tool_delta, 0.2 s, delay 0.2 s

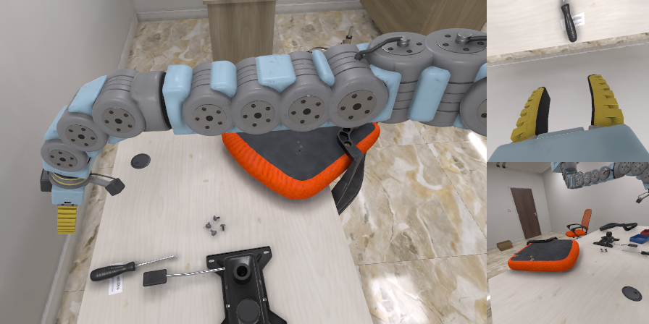R -386 573 324, -41 91 -10, 23 0 -97, 66. Base. Camera 854, -1 78 63, 100 2 0

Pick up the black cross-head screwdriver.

R500499500500500500499 B500500527
